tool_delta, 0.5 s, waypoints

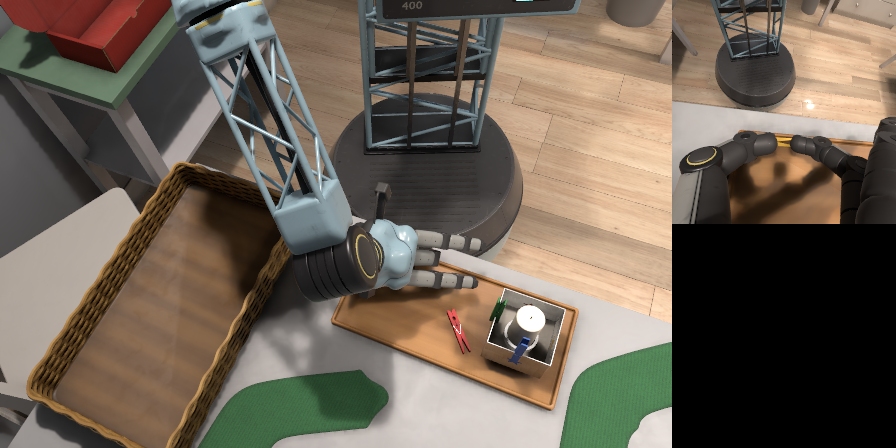R 38 846 435, 33 80 49, 92 -15 -37, 15, tips 0 -20 158, 30 122 159, 0 18 160, -30 123 159. Camera 889, -7 87 49, 100 9 0

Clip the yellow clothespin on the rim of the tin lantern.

R500499512500500500501t500500500i500503497m500500500r500503498
